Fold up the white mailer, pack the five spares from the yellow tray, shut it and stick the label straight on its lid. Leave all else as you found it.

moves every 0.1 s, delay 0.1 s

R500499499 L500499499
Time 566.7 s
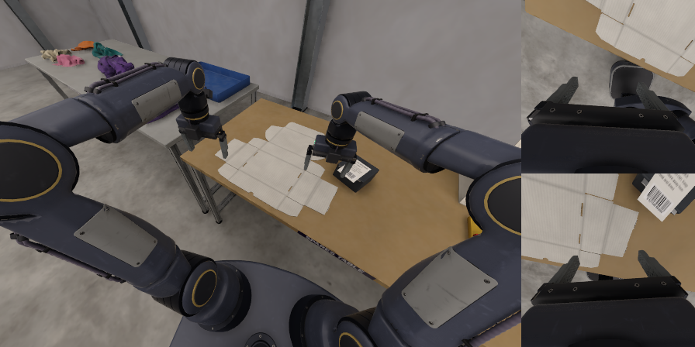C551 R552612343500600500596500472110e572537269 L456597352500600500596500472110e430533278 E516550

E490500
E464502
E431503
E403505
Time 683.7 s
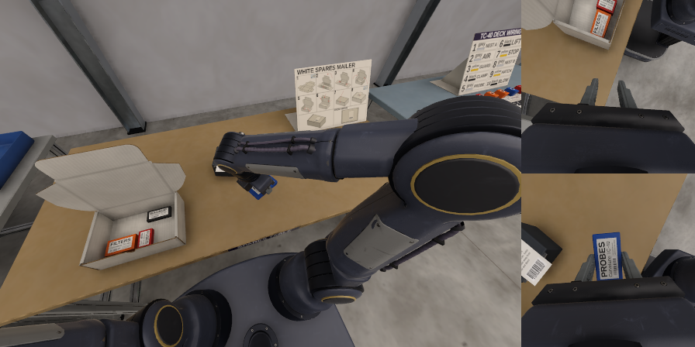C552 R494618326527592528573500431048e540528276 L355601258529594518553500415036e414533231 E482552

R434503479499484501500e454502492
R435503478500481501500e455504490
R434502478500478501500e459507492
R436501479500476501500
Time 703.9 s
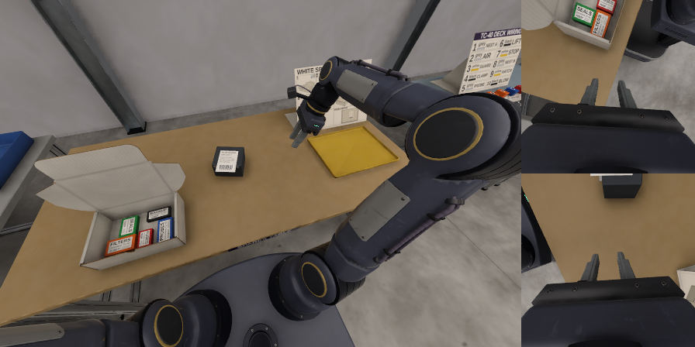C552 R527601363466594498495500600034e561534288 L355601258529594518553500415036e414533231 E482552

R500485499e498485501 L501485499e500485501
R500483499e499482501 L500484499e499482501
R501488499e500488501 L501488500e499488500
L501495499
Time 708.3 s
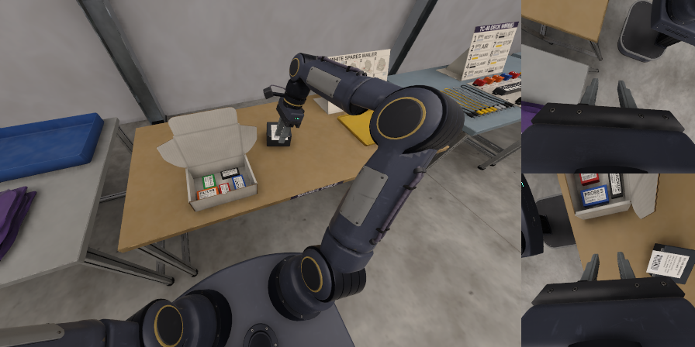C552 R514606374477597489474505597034e559543311 L355601258529594518553500415036e414533231 E482552

R489505516499496502500e506521527
R491503515500497503500e508521524
R494502514500499504500e508520520
R497501512499500504500e508518516
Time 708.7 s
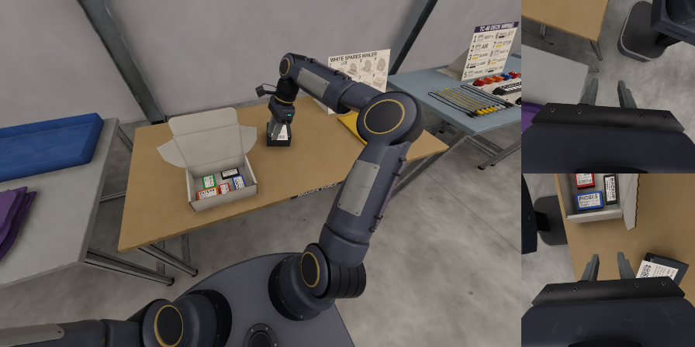C552 R509608381475596487469505595034e562552321 L355601258529594518553500415036e414533231 E482552

R500501509499500504500e507515513
R500500506500500503500e505510508
R500500503e502506504
R500499500
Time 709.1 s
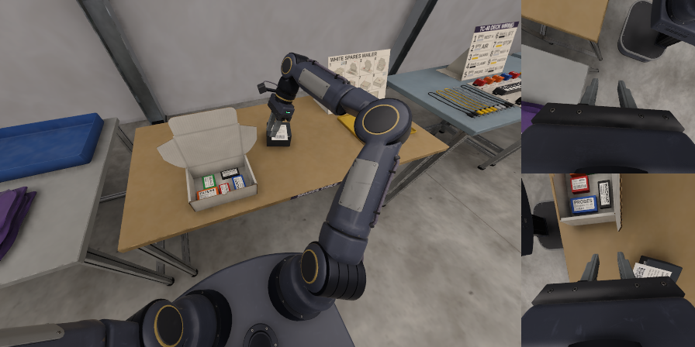C552 R508608385471595486468504595034e564556325 L355601258529594518553500415036e414533231 E482552

hold
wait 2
L501499500
L501499505
L501498512499501500500
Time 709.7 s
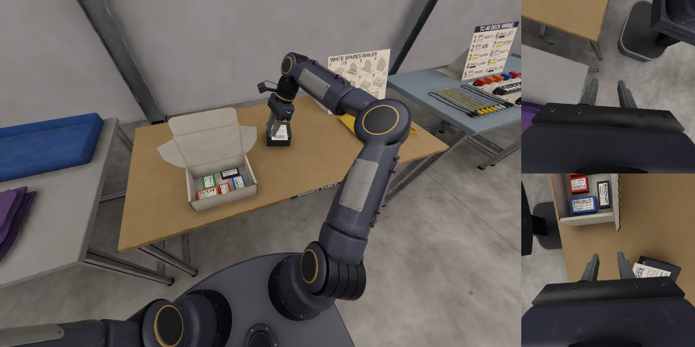C552 R508608385471595486468504595034e564556325 L355601258529594518553500415036e414533231 E482552

L502498520499502500500
L504497528499503501500
L506496536498503501500e495502508
L509495542498503501500e494502510
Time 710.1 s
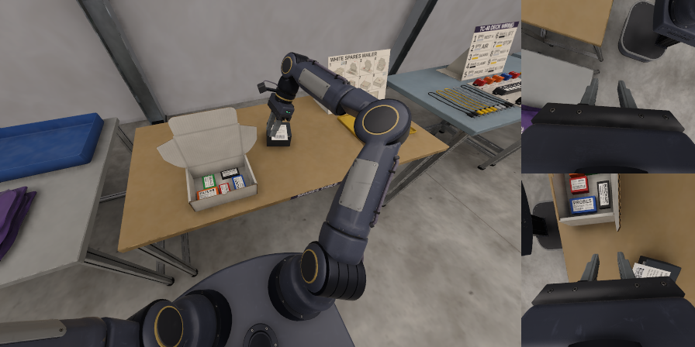C552 R508608385471595486468504595034e564556325 L356600268529595515550499413036e412534234 E482552

L513495548499504500500e493503512
L518494553499505500500e493503514
L523494556499504500500e493504516
L530492560500504500500e493505517
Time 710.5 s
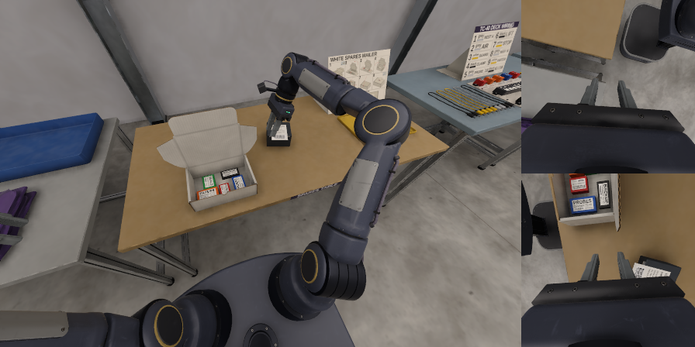C552 R508608385471595486468504595034e564556325 L363598290529595511544496410036e409535240 E482552

L536491560501504499500e493505517
L542490559502504499500e493505517
L547488557503504498500e493506518
L551487552503503497500e493507518
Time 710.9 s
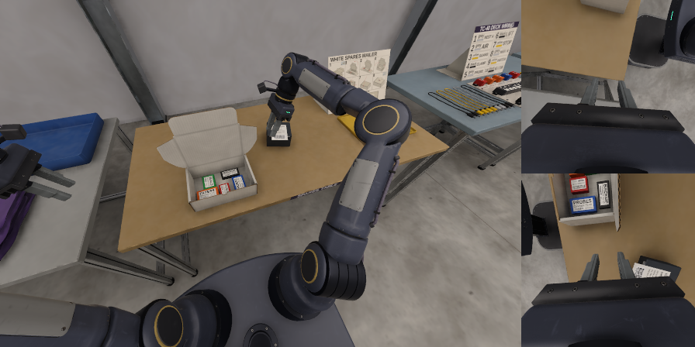C552 R508608385471595486468504595034e564556324 L379595316531595510539497408036e406538248 E482552

L554485548503503495500e492508519
L556483542503503494500e493508518
L556481535503502494500e494508517
L553480528503501493500e495508515
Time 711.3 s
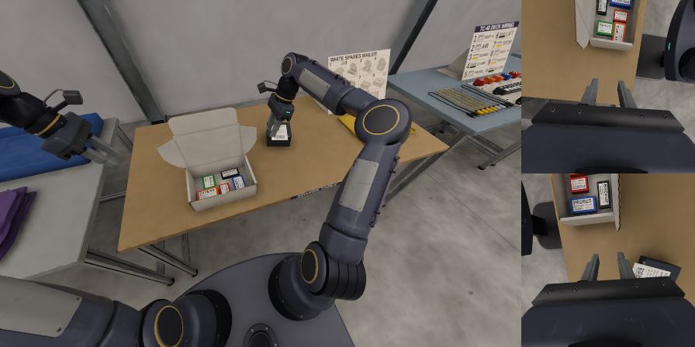C552 R508608385471595486468504595034e564556324 L402588336538592512534498406036e404541255 E482552

L550479523503501492500e495508515
L547479518503501492500e495508514
L542480513502501493500e496507513
L534482508502501494500e497506511
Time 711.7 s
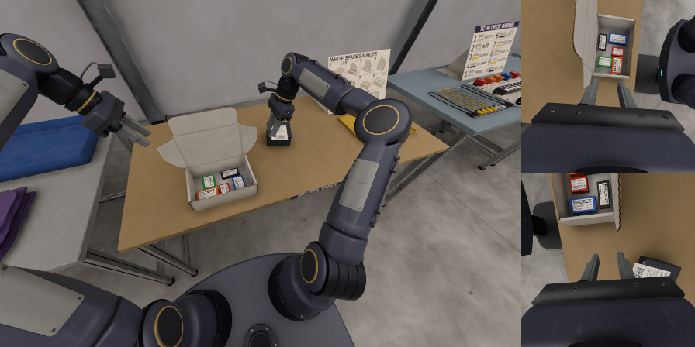C552 R508608385471595486468504595034e564556324 L423579346547587514533498406036e402544261 E482552

L530484505501501494500e497505510
L523487503501501495500e497505508
L516490502501500496500e498504506
L509494500500500497500
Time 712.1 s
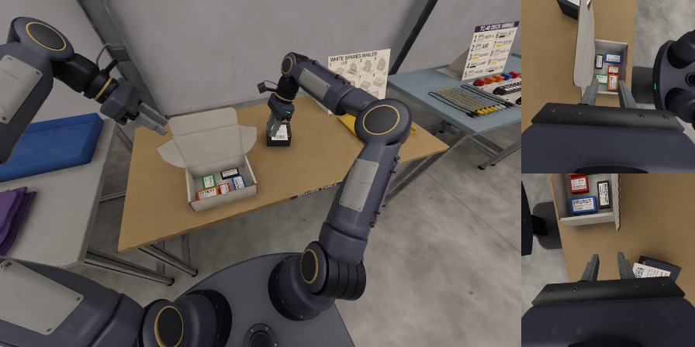C552 R508608385471595486468504595034e564556324 L435573348554583515531496405036e401545264 E482552

L504497499
hold
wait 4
L500499498
hold
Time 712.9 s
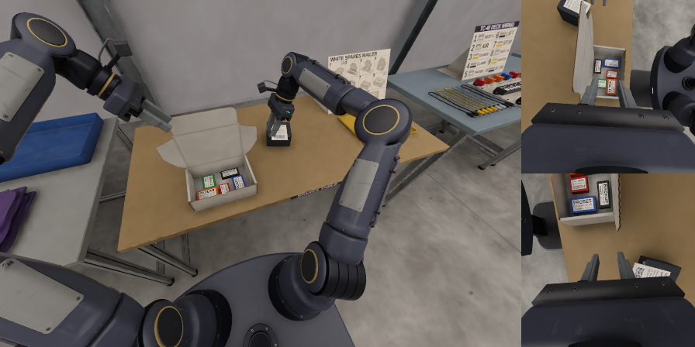C552 R508608385471595486468504595034e564556324 L436572348556582514531495405036e401546264 E482552

hold
hold
R487499507 L495501517
R473500513501500501497 L491503535501500500500
R468505507 L490505545
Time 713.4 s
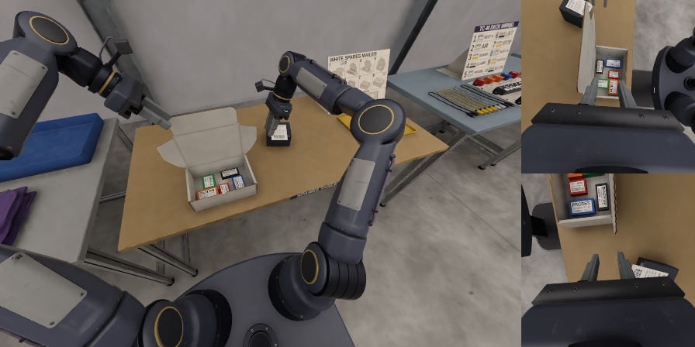C552 R503608388470594486468504595034e559559328 L434573356556582515531496405036e402549273 E482552

R472506496 L493505540501500500494
R478504491 L504513525
R483503492500500500470 L514522510500500501488
R490502494 L517525503
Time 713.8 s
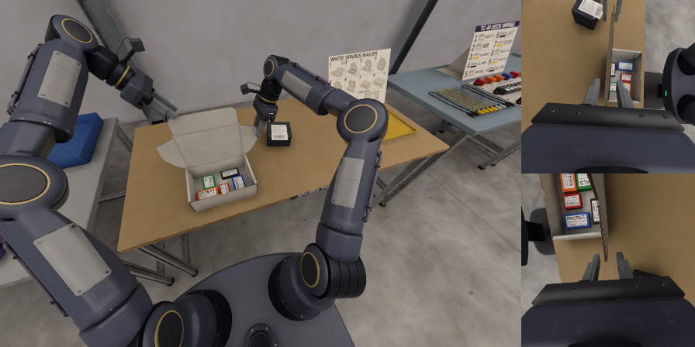C552 R493611386470595487468504595016e555559329 L435579368555582515531496405024e405556285 E482552

L516523503501499500484
L512517503
L508511501
L505506500
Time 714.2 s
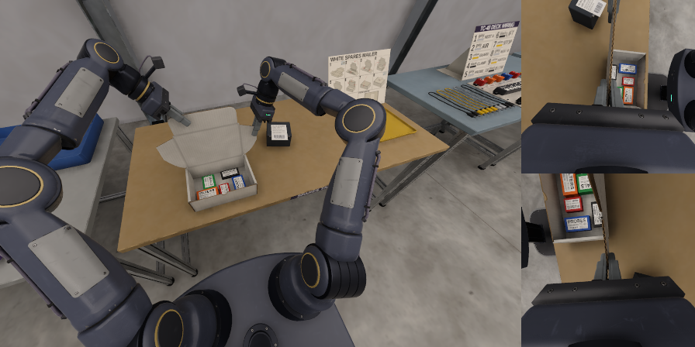C552 R492611385470595487468504595002e555559329 L441587369555582516532497405005e404556283 E482552

hold
L500499498502500501500
L500499498504500502500
L501499496510500503500
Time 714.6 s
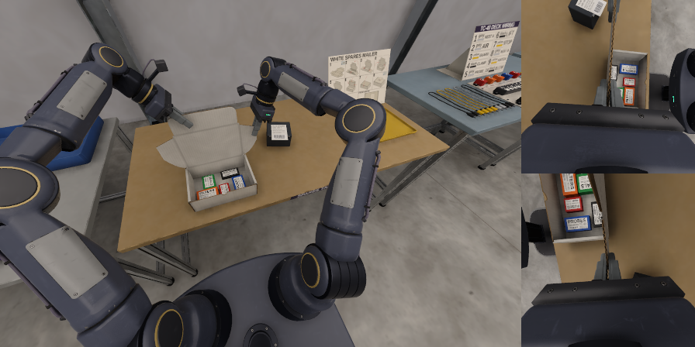C552 R492611385470595487468504595002e555559329 L441587369554582518532500405005e404555282 E482552

L502499495516500505500
L502500492523500508500
L502501492528500510497
L502503490533500511500
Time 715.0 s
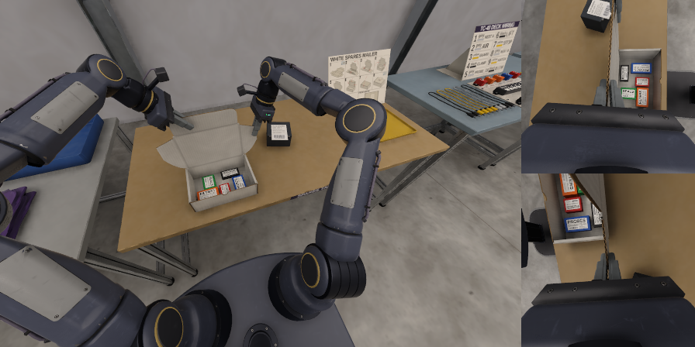C552 R492611385470595487468503595002e555559329 L442588367546578543530532410007e400546265 E482552

L502504491535500512497
L502506492535500512507
L501505494535500512500
L501506494525500509500
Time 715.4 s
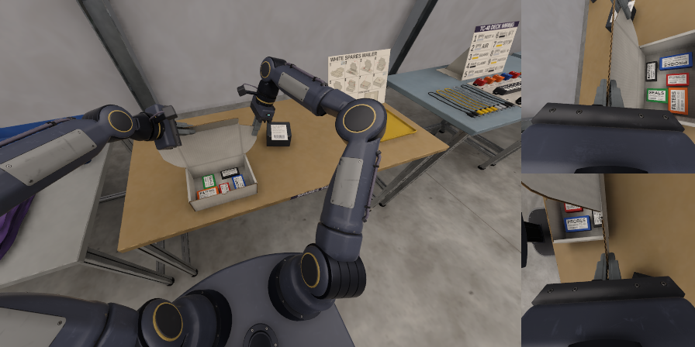C552 R492611386470595488468502595002e555559329 L443589365536557574522572434005e401541249 E482552

L500503497511500504500
hold
hold
R500499499500500500500 L500499499500500500500
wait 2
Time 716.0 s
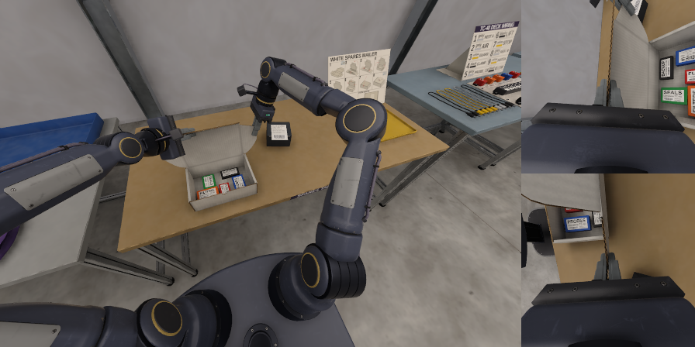C552 R492611386470595488468502595002e555558329 L443590364533546582517583447005e401540244 E482552

hold
hold
L500502498508500502500
L500503497512500504509
L499501499498500499500
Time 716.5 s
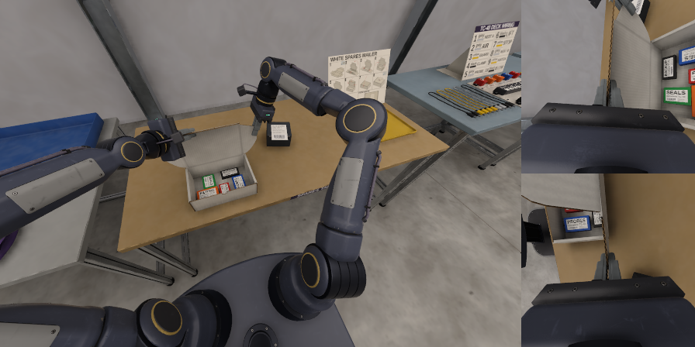C552 R492611386470595488468502595002e555558329 L443591363532540586515587454005e401540243 E482552

L499496503480500493521
L498492504469500489500
L496488500467500489508
L488477489475500492500
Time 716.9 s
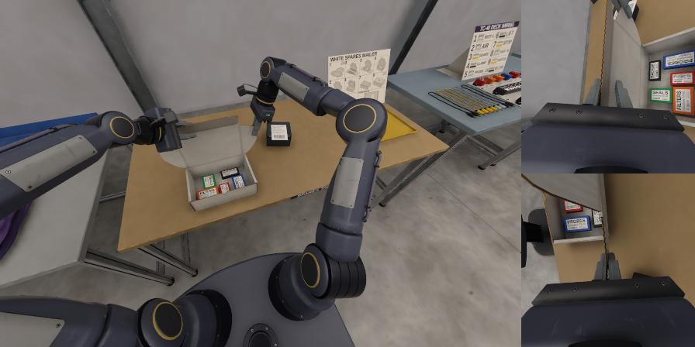C552 R492611386470595487468502595002e555559329 L442588365539564566525562425030e401541250 E482552

L478469478482500495500
L462481479481499499500
L448502486475498502504
L439518493471497504500
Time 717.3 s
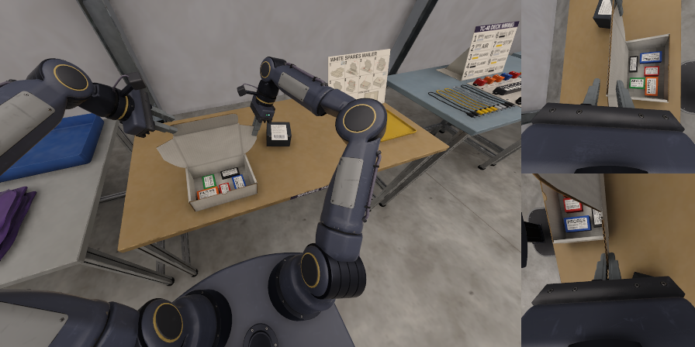C552 R492611386470595488468503595002e555559329 L427581358540580544529535411034e400542254 E482552

L439526496470497505500
L446534496473498505500
L459542497478498504500
L479548497487499503500
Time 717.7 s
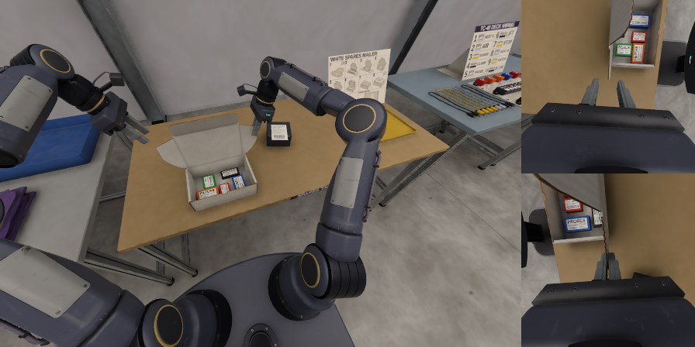C552 R492611385470595487468503595002e555559329 L405594356534593512531501405034e397553273 E482552

L495549498
L501531498499500501500
L501510499
L500501499
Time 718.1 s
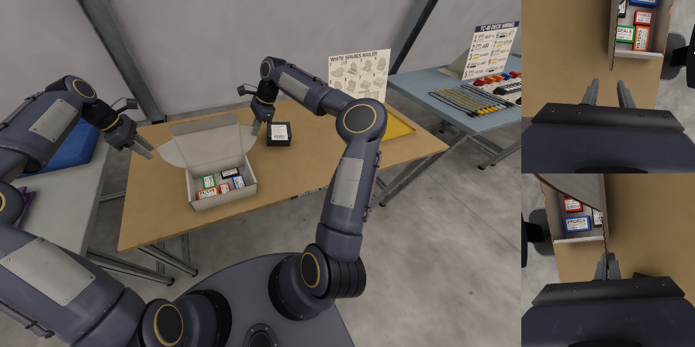C552 R492611385470595487468503595002e555558329 L403608356532594507531496405034e395556274 E482552

hold
L502499499500500500496
L511502503500499500500
L521506506500499500488
L522507506
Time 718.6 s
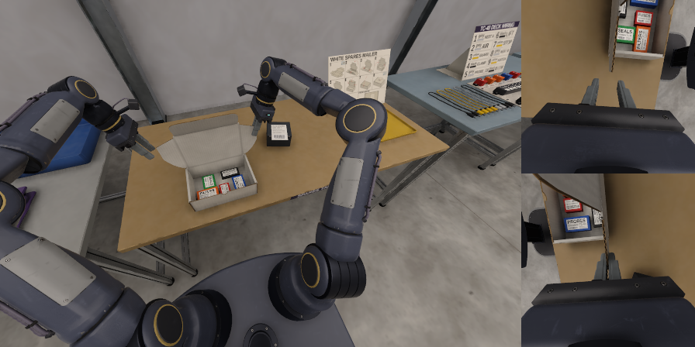C552 R492611385470595487468503595002e555558329 L406609357532594507532496405034e396556275 E482552

L518504504501500500466
L510502502
hold
hold
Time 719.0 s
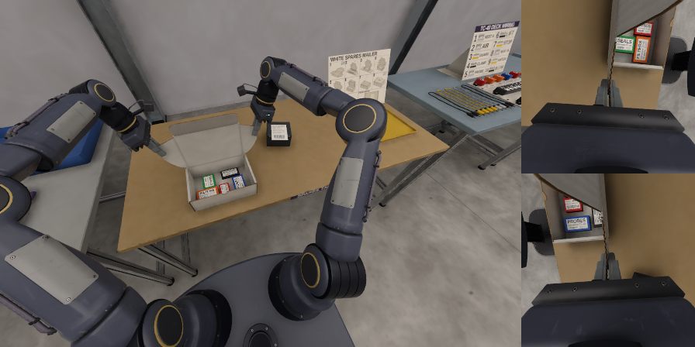C552 R492611386470595487468503595002e555559329 L412611359532594508532497405002e397555276 E482552

hold
R499499500
R499499500499501500500 L502499498500498500500
R500499495499511500500 L504499494500488500500
R501499489500523499500 L506499490500477501500
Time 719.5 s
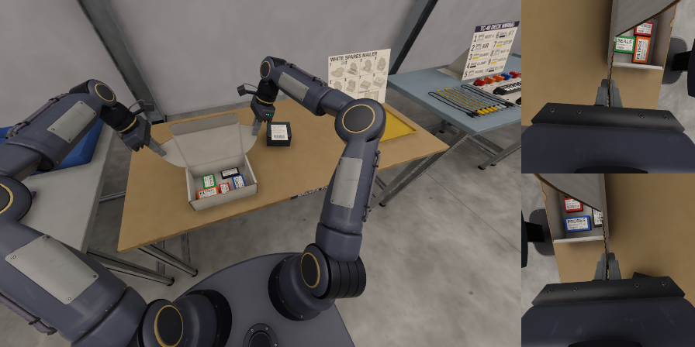C552 R492611386470595487470504595002e556558328 L412611358532594509535497406002e397554273 E482552

R501499483501532499500 L509499487500468501500
R499499481500537499500 L512499486499463501500
R496499480500540498500 L515499487499460501500
R493499480500541498500 L516499489499460501500
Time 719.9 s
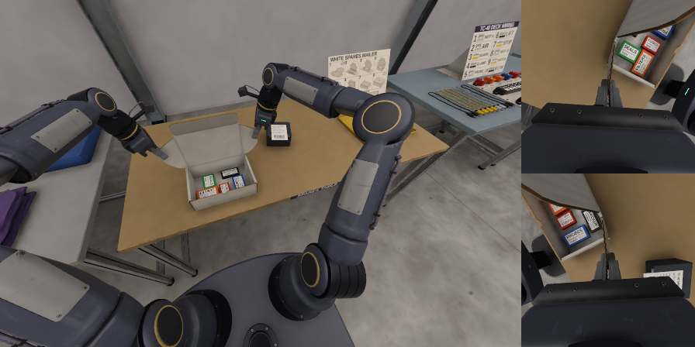C552 R492611380469595503519503598002e560547315 L416611354523595522575497434002e402544262 E482552

R491499481500541498500 L518499492499460501500
R489499483500540498500 L518499494499459501500
R487499485500538498500 L518499496499460501500
R486500487501537499500 L518500498500462501500
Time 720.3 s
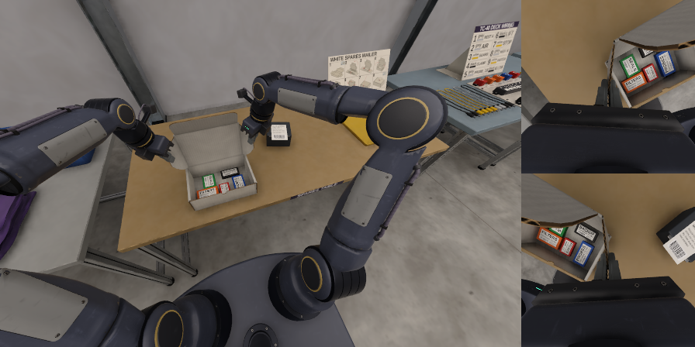C552 R488610373478596520572502570002e555539306 L423611351505595530599498489002e411538257 E482552

R487501488503533500500 L516501498503467501500
R491502488506527502500 L514503496506474502500
R496506485511519505500 L511506491512481503500
R500509483517512507500 L509509487517488505500
